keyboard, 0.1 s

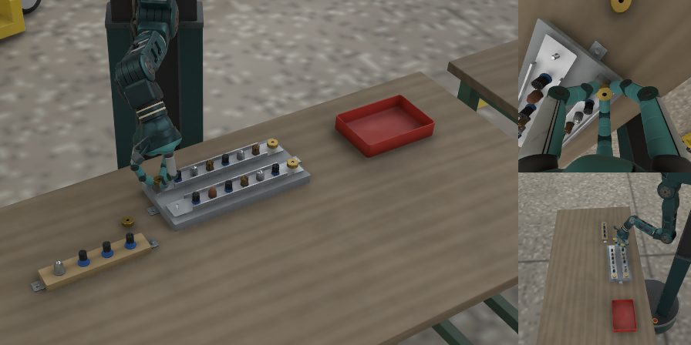R -172 1182 1441, 0 100 0, -64 0 77, 19, tips 0 -17 152, 15 9 152, -16 9 153. Base. Camera 1229, 2 63 78, 100 -4 0

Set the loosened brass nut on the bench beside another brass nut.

> q12 x15 thumb 0 1 0 index -1 0 -1 middle 1 0 -1
